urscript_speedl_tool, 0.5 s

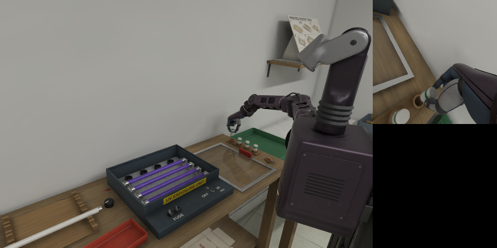R 273 517 1208, 0 100 0, -91 0 40, 9, tips 12 22 104, 13 51 105, 5 37 57, -8 33 51, -18 33 46. Base. Camera 591, 2 38 93, 100 -4 0

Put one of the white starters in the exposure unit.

speedl(in_tool([0.166, 0.081, -0.081, 0.00, 0.00, -0.25]), a=5)
rq_move(255)
set_thumb([0.002, 0.013, -0.004])
set_index([0.003, -0.013, -0.006])
set_middle([0.000, 0.000, -0.005])
set_ring([0.000, 0.002, -0.006])
set_little([-0.001, 0.002, -0.005])
set_base([0.000, 0.000, 0.000])
